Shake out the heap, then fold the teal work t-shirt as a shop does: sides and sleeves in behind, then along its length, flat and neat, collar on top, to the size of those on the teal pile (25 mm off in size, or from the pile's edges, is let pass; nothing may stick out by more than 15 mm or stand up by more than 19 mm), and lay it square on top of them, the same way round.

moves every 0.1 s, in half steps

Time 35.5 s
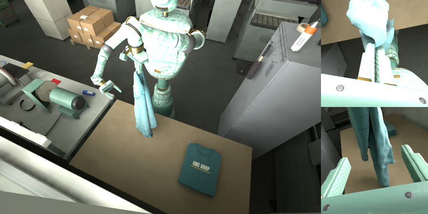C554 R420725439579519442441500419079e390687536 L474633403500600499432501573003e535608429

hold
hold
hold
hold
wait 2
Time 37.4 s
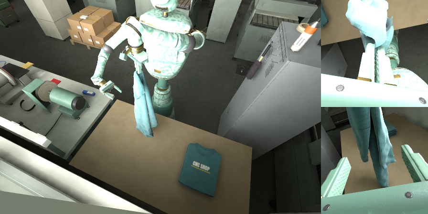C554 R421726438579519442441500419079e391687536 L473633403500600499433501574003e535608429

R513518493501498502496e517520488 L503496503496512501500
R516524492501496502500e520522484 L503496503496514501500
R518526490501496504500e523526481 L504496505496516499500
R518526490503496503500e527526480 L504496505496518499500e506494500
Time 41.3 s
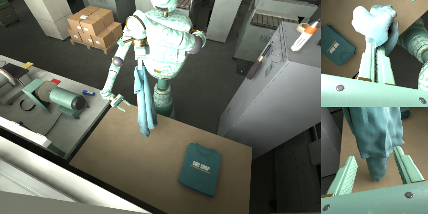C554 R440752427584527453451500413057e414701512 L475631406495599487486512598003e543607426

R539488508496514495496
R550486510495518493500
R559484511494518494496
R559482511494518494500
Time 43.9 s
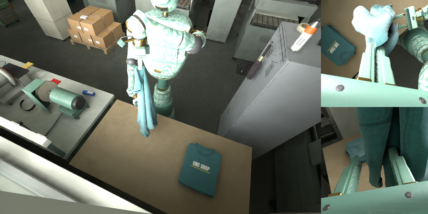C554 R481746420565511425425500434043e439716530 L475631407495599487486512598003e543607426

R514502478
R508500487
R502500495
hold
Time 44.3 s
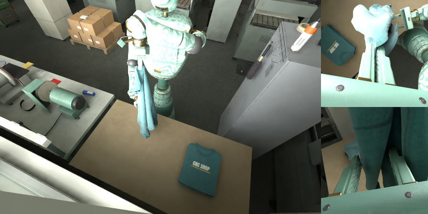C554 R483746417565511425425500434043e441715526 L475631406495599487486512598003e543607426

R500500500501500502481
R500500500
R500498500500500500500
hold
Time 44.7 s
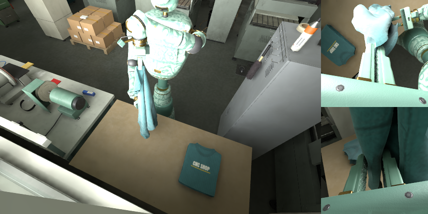C554 R483746416565512425425500434024e441715526 L475631406495599487486512598003e543607426

R501500502
hold
hold
hold
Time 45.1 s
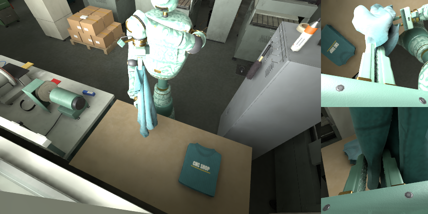C554 R483746417565512425424500434024e441715526 L475631407495599487486512598003e543607426

hold
hold
hold
hold
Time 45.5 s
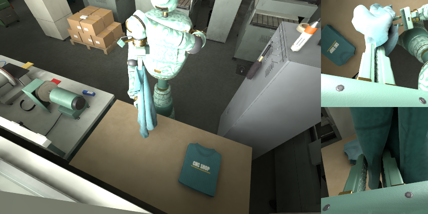C554 R483746417565512425424500434024e441715526 L475631407495599487486512598003e543607426

hold
hold
hold
hold
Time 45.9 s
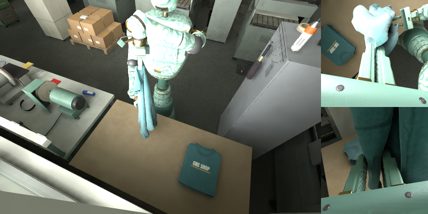C554 R483746417565512425424500434024e441715526 L475631406495599487486512598003e543607426

hold
hold
hold
hold
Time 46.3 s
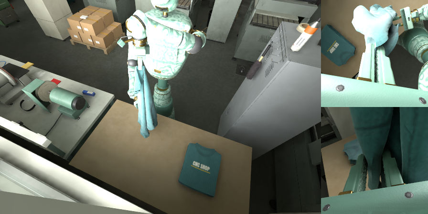C554 R483746417565512425424500434024e441715526 L475631407495599487486512598003e543607426

hold
hold
hold
hold
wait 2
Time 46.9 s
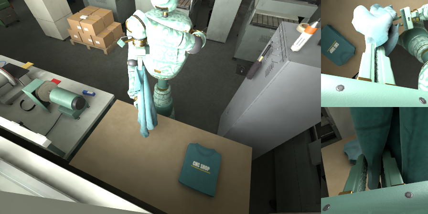C554 R483746417565512425424500434024e441715526 L475631407495599487486512598003e543607426

hold
hold
hold
hold
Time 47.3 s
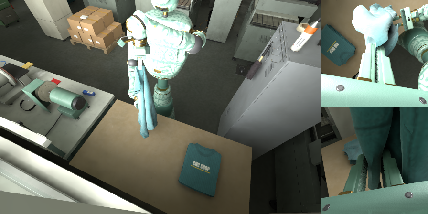C554 R483746417565512425424500434024e441715526 L475631407495599487486512598003e543607426

hold
hold
hold
hold
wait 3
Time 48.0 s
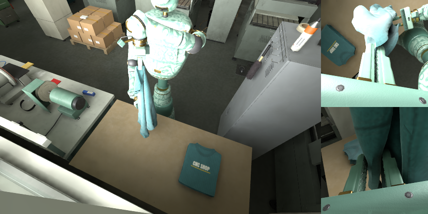C554 R483746417565512425424500434024e441715526 L475631407495599487486512598003e543607426

hold
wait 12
R500498500500500500490
R500498500500500500490
R501500502500500500495
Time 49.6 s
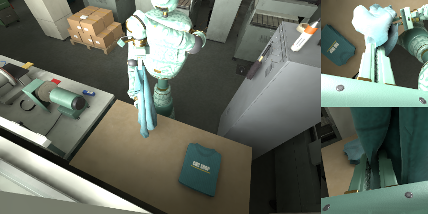C554 R483746416565512425424500434014e441715526 L475631407495599487486512598003e543607426

R501500502
R500498500500500500495
R500498500
hold
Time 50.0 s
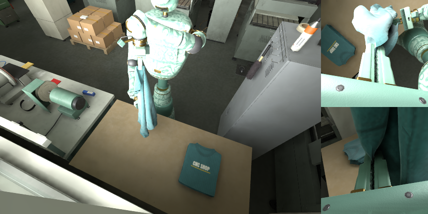C554 R483746416565512425425500434003e441715526 L475631407495599487486512598003e543607426

hold
hold
hold
hold
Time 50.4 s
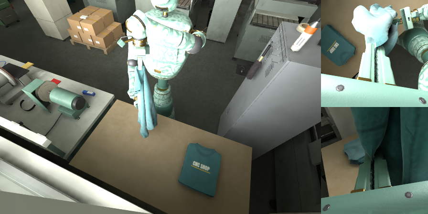C554 R483746416565512425425500434003e441715526 L475631407495599487486512598003e543607426

hold
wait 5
R497486503 L503498501500498500500
R493476505501500502500 L503498501500496500500
R486480509501498504500 L504498501501492502500
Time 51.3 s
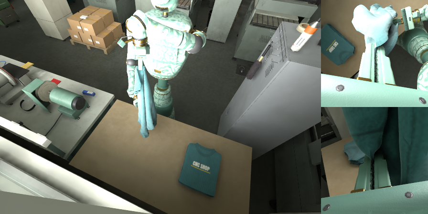C554 R482743417565513425425499434003e438715527 L475631406495599487483512598003e544607426

R479486514502498506500e459492510 L506498500501488504500
R472486518505498507500 L512498498499482504500
R466484523505498509500 L514498497500478506500
R462480524504498511500 L515498499502476506500
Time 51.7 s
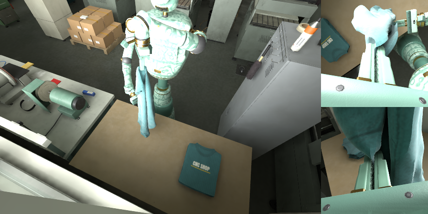C554 R475740421565519426425497433003e428713530 L478631406493599486469511594003e547606425

R458478525504496511500 L516496498502472506500
R458474525506496511500 L518496496503470508500
R460472525507496513500 L518498496503470508500
R461472522505498513500 L518498496504472505500
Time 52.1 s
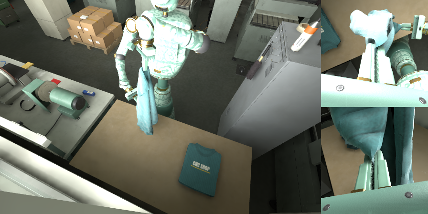C554 R466734426564529429427493432003e413707534 L481631405490599486448507585003e553605425

R461468522505498513500 L518498496505470507500
R464468523507496513500 L516498498503470508500
R463466521506496511500 L518498498503470508500
R464466519506496511500 L518498498505472507500
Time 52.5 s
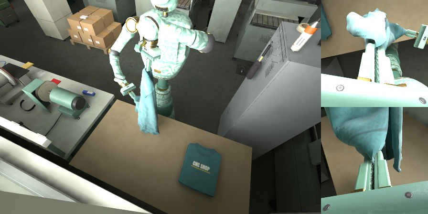C554 R457728431563537432429490430003e402698537 L485631404488598486430501572003e558604424

R466462518505496513500 L518498496505472507500
R468462518505498513500 L518498496505470507500
R468462518507498513500 L516498498505470507500
R470462517507496513500 L518498498505472507500
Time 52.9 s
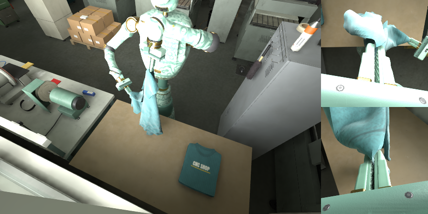C554 R450719435560547435432486428003e393690539 L489631403485598487416495554003e563603425

R471460514507496513500 L518498496505472507500
R470458513507496513500 L518498496505470507500
R470458513506498511500 L516498497505470507500
R472456512504498511500 L518498496505472507500
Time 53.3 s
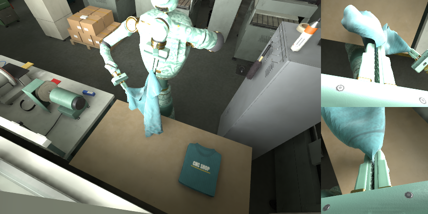C554 R443710438556555438435483426003e387681540 L492631402483598486407488534003e568602425

R474456511505496513500 L518498498505472507500
R474454511507496513500 L518498498505470507500
R475454509507498513500 L518498496506472506500
R475454509507498513500 L518498496507472508500
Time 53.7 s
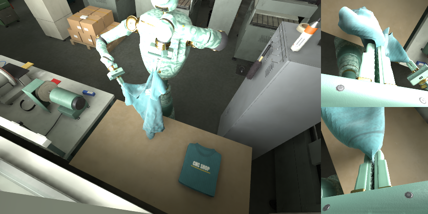C554 R437701440551563442438480424003e382673539 L496631401481597486402482513003e573602426

R475454507506496511500 L516498497507470508500
R479454505506496511500 L516498498506472506500e522490509
R477452506505498513500 L516498498506472506500
R479450505505496513500 L518498496506472506500
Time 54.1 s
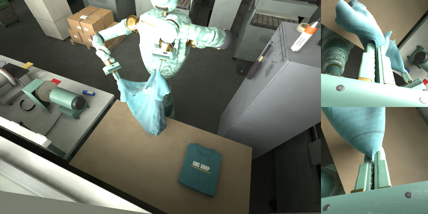C554 R432690441547570445442478422003e379665537 L500631400478597486403477490003e578601427

R478448504507496513500 L520498495507472508500
R480450503507498513500 L518498496507472508500
R479448501507498513500 L518498496506470506500
R481448500507496513500 L516498498506470506500
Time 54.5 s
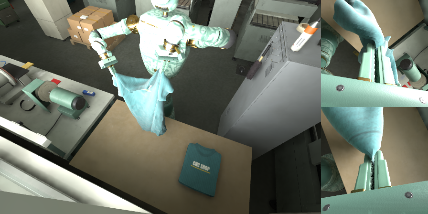C554 R427679441541576450446477419003e377659534 L503631399476596486409472468003e582600428

R481446500506496511500 L516498498507472508500
R483446500506498511500 L518498498507472508500
R485444499505498513500 L518498496509472507500
R486444496505498513500 L518498496509472507500
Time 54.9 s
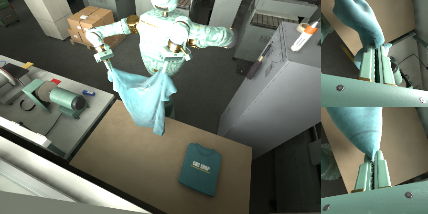C554 R424669441535581454449475418003e377652528 L507630398473595486419470450003e587600430

R485444495507496513500 L518500496509472507500
R487442494507496513500 L518500496508472506500
R487440494507498513500 L516498498508472506500
R489438493507498513500 L516498498507472508500
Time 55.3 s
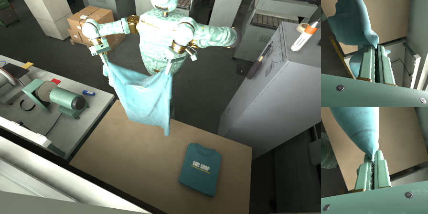C554 R421656440528586459453475415003e377644520 L510631397471595486433470432003e591600431

R491436493505498513500 L518498498509472507500
R493436492505498513500 L518498496509472507500e517496511
R494438489506498511500 L518498496509474507500e517496511
R496440489506498511500 L516498497509476507500e516500509
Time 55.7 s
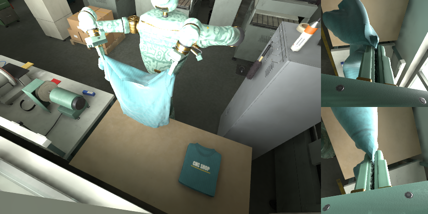C554 R419641437520591464457475413003e380633512 L514630396468594486453471417003e595600433

R497446491504498511500 L514498497508478506500
R499454492503498509500 L512500498506480504500
R501464496502498506500 L509500501505484502500
R499476498501498504500 L506498500503490503500
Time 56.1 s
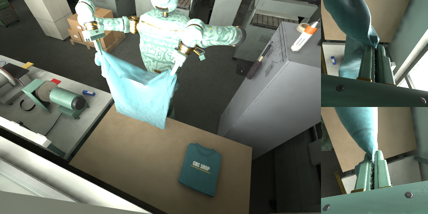C554 R419632436515593466460474412003e383624507 L517631395467593486465474410003e597600435

R499486498
L503498501501498502500
R500498500
L501498502
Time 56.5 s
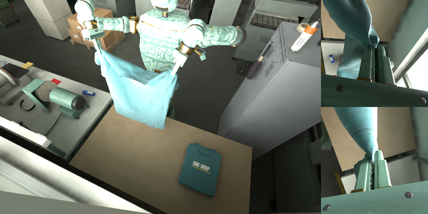C554 R418631435515593466460474412003e384622506 L517630395466593486467474409003e598601435

R501498502
hold
hold
hold
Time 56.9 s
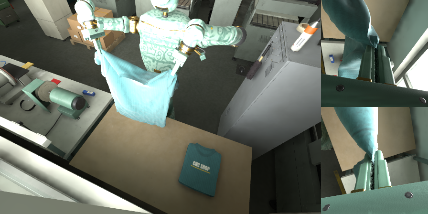C554 R418631435515593466461474412003e384622506 L517630395466593486467474409003e598601435

hold
hold
hold
hold
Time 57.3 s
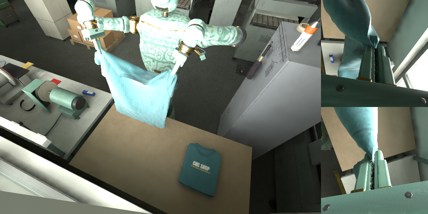C554 R418631435515593466461474412003e384622506 L517630395466593486467474409003e598601435

hold
hold
hold
hold
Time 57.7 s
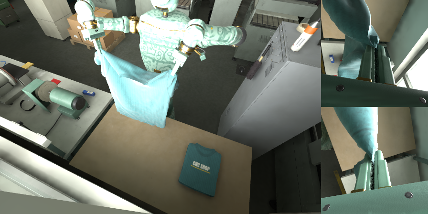C554 R418631435515593466460474412003e384622506 L517630395466593486467474409003e598601435

hold
hold
hold
hold
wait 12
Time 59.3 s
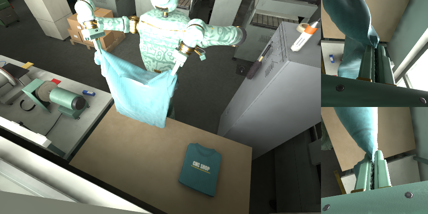C554 R418631435515593466460474412003e384622506 L517630395466593486467474409003e598601435

R499498504499500504500 L503498501499498496500
R496498508501502508500 L507498502496498495500
R494498513502502512500 L512498504493498492500
R493496515501502515500 L519498506489496487500
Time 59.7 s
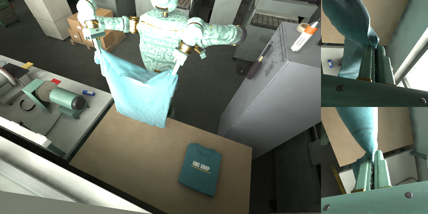C554 R417631437508594467461472412003e384621507 L519630396471594481467472410003e598600435

R490494519500504519500 L520496508488496485500
R488494521501504521500 L520494508486496484500
R490496520503502520500 L519494506486496484500
R491496516502502518500 L519496506488496485500
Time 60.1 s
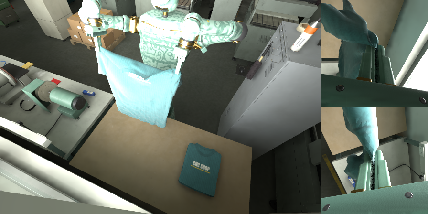C554 R415630441493594468464467413003e384617510 L523629397483594471466467412003e599597438

R493496511500502513500 L515498505492498490500
R495490504499502509500 L508492499494498494500
R486460477493502509500e513472493 L493460475489498500500
R478426450484500508500 L480424448481500507500
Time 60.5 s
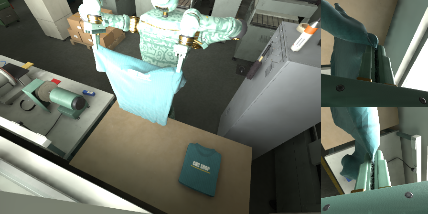C554 R412624438486592464465462415003e386613510 L523623393486592464466461414003e597594439

R474410437474500511500 L476410437476500511500
R478430450476500511500 L482432449475500509500
R511542526502500499500 L511544526501500497500e527512505
R542650602530500487500 L540652602530500487500e564538507
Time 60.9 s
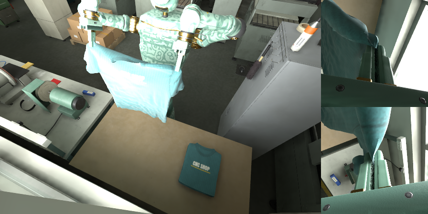C554 R412624436483590460466456417003e387611507 L523624391485590459466457417003e595593439

R545644609535500486500 L543642610536500487500e553536505
R526566563526500489500 L524564563526500491500
R489456476500500500500 L491456475500500500500
R460370404475500509500 L464372404476500511500
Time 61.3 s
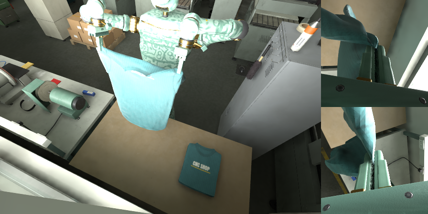C554 R414628442487594467465465413003e384614512 L525628397487594467465465413003e600596439

R458364398467500514500 L462364399467498514500
R474410437470500512500 L475410435470498511500
R511538530498500501500e480528516 L511538530500500500500
R543648606528500488500e452556555 L540648607528500488500
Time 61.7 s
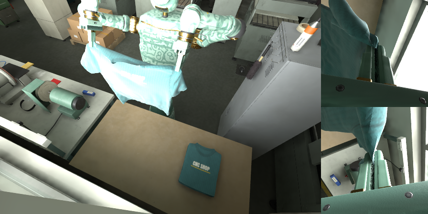C554 R412623436484590459466456417003e387611507 L522623391484590460466457417003e595593439

R541634600535500486500e465540546 L540632601533500486500
R520560552526500489500 L522560552526500491500
R499492496509500497500 L501492497508500497500
R487456469494500502500 L489458468492500503500
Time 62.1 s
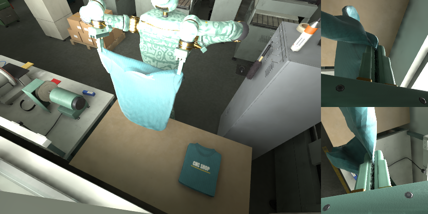C554 R415634445489595472464469412003e383615513 L526634401489595471464469412003e600597439

R489462476491500503500 L489464476
hold
L502496506
hold
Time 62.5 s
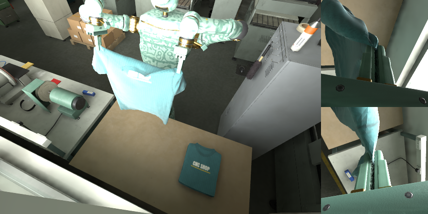C554 R414629443487594468465465413003e384614511 L525629398487594468465466413003e599595439

hold
hold
hold
hold
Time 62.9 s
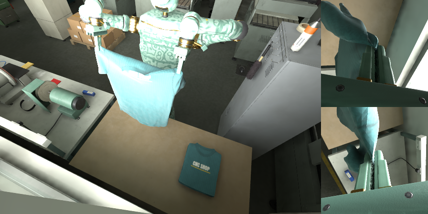C554 R414630442487594468465465413003e384614512 L525629397487594468465466413003e599595439

R501498504
hold
hold
E504501
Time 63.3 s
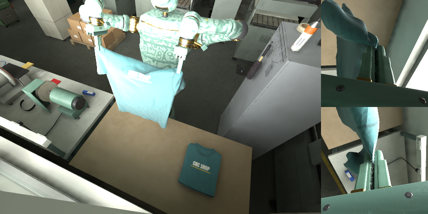C554 R414629442487594468465465413003e384614512 L525629397487594468465466413003e599595439

E521503
E550506
E583509
E612512
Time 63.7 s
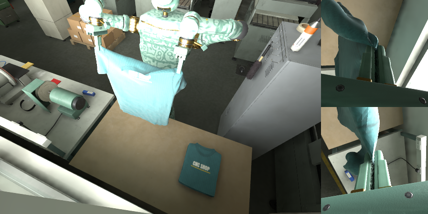C554 R414629442487594468465465413003e384614512 L525629397487594468465466413003e599595439

E634515
E647516
E648517
E639515
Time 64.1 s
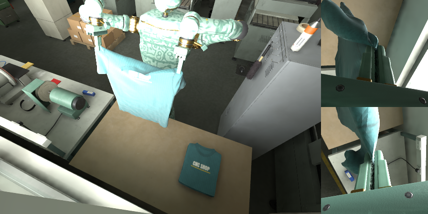C554 R414629442487594468465465413003e384614512 L525629397487594468465466413003e599595439

E618513
E589510
E554506
hold
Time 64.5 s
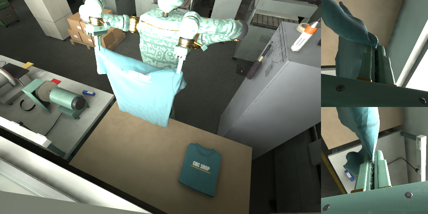C554 R414629442487594468465465413003e384614512 L525629397487594468465466413003e599595439

hold
hold
hold
hold
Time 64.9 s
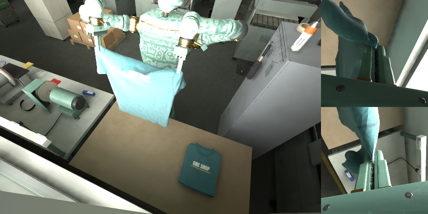C554 R414629442487594468465465413003e384614512 L525629397487594468465466413003e599595439

hold
hold
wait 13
E499500
E485501
